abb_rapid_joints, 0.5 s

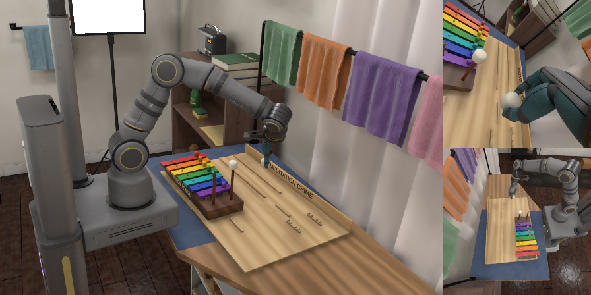R joints 9 21 -31 97 50 75 -113, 447 -139 247, 1 0 -100, 56 83 0, 15, tips 12 20 105, 13 57 105, 5 38 53. Torso joints 580. Base. Camera -250 -1035 838, 46 77 -44, 87 -49 4
MoveAbsJ [8.9,21.2,-31.0,96.9,49.8,75.4,-112.7], vmax, fine, tool0;
g_MoveTo 15.1;
Set_thumb [12.3,19.5,104.5];
Set_index [12.9,56.8,105.2];
Set_middle [5.5,37.8,52.7];
Set_torso [580.4];
Set_base [0.0,0.0,0.0];

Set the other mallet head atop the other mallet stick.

MoveAbsJ [1.4,-1.0,-27.5,121.9,37.6,72.2,-118.2], vmax, fine, tool0;
g_MoveTo 0.2;
Set_thumb [13.3,30.7,102.3];
Set_index [14.3,46.3,102.4];
Set_middle [5.5,37.8,52.6];
